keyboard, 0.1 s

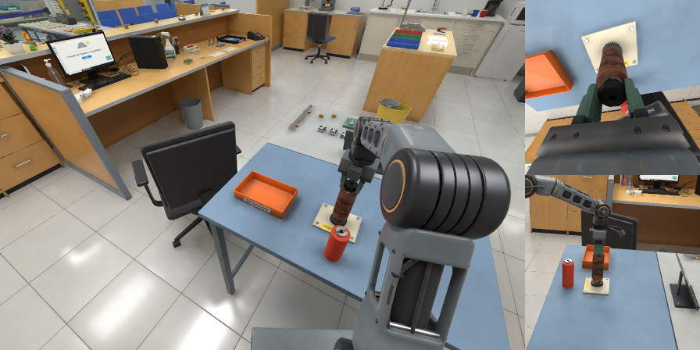R 275 493 498, 0 100 0, 84 0 -54, 38. Base. Camera 694, 0 67 74, 100 0 0

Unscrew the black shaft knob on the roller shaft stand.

> z11
